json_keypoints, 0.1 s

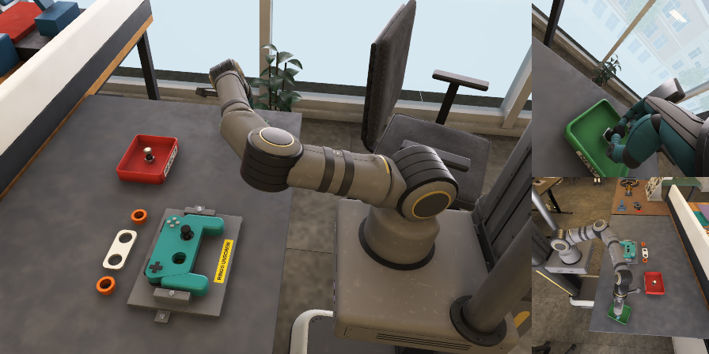R 430 -350 912, 0 0 -100, -26 -97 0, 6, tips 14 25 90, 15 50 92, 6 36 56. Base. Camera 263 524 1560, 8 -71 -70, -99 -13 1
{"arm": {"points": [429.6, -350.4, 1032.0, 433.0, -338.0, 912.0, 426.4, -362.8, 912.0], "thumb": [14.0, 25.0, 90.5], "index": [15.1, 49.9, 91.6], "middle": [5.5, 36.4, 56.2]}, "base": [0.0, 0.0, 0.000]}

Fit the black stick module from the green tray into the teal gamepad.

{"arm": {"points": [429.6, -350.2, 1041.7, 432.3, -340.5, 921.8, 427.2, -359.9, 921.7], "thumb": [15.1, 35.6, 86.1], "index": [17.1, 39.4, 86.3], "middle": [5.5, 36.4, 54.4]}}
